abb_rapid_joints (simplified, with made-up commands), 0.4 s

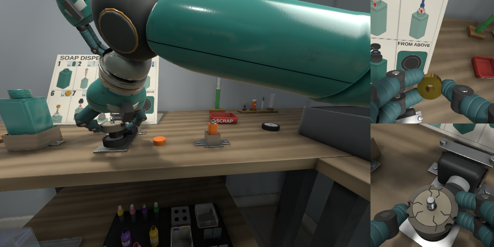R joints 98 7 -69 100 33 -66 140, 381 308 58, 33 69 -64, 90 -44 0, 46, tips 0 -32 145, 12 31 146, -12 31 146. L joints -22 96 69 129 81 -62 158, 485 370 231, 73 -8 -68, 22 -92 34, 16, tips 0 16 145, 12 -16 146, -12 -16 146. Torso joints 379. Base. Head 24 17. Camera 180 38 148, 88 39 -29, 40 -91 0
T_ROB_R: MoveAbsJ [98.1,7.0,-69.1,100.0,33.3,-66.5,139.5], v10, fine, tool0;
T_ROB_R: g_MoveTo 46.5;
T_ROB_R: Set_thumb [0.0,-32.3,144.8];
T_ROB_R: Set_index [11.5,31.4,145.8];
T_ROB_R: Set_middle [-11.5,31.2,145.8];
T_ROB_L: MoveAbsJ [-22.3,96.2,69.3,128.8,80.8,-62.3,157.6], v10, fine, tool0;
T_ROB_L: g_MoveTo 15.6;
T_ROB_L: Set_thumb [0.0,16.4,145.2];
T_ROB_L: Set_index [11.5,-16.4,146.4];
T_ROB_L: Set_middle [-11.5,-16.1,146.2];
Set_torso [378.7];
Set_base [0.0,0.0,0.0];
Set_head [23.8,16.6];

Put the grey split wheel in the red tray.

T_ROB_R: g_MoveTo 29.4;
T_ROB_R: Set_thumb [0.0,-16.3,141.2];
T_ROB_R: Set_index [11.5,17.7,143.9];
T_ROB_R: Set_middle [-11.5,18.9,144.3];
T_ROB_L: g_MoveTo 0.9;
T_ROB_L: Set_thumb [0.0,-0.3,138.5];
T_ROB_L: Set_index [11.5,-3.4,141.7];
T_ROB_L: Set_middle [-11.5,-1.7,140.5];
Set_base [0.1,0.0,0.0];
